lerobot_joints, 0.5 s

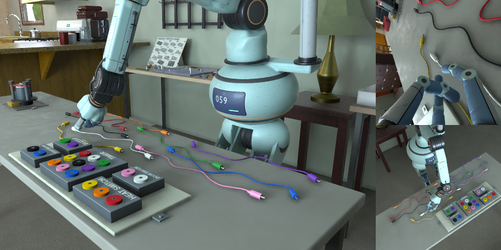R joints 13 58 95 -86 47 -24, 461 -311 752, 0 -77 -64, 0 64 -77, 24, tips 0 28 103, 13 8 146, -13 8 147. Torso joints 271. Base. Camera 977 730 1068, -67 -68 -28, -71 70 -1
{"j1.pos": 13.0, "j2.pos": 58.5, "j3.pos": 95.5, "j4.pos": -86.5, "j5.pos": 46.6, "j6.pos": -24.2, "grip.pos": 17, "thumb_x.pos": 0.0, "thumb_y.pos": 28.4, "thumb_z.pos": 102.6, "index_x.pos": 13.4, "index_y.pos": 7.9, "index_z.pos": 146.5, "middle_x.pos": -13.5, "middle_y.pos": 7.9, "middle_z.pos": 146.5, "t1.pos": 270.7, "forward.pos": 0.0, "left.pos": 0.0, "turn_left.pos": 0.0}

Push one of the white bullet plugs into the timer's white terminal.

{"j1.pos": 15.0, "j2.pos": 59.2, "j3.pos": 94.6, "j4.pos": -88.5, "j5.pos": 45.6, "j6.pos": -24.3, "grip.pos": 16, "thumb_x.pos": 0.0, "thumb_y.pos": 28.5, "thumb_z.pos": 101.8, "index_x.pos": 13.7, "index_y.pos": 8.1, "index_z.pos": 147.0, "middle_x.pos": -13.7, "middle_y.pos": 8.1, "middle_z.pos": 147.0, "t1.pos": 270.7, "forward.pos": -0.2, "left.pos": -0.1, "turn_left.pos": 0.0}
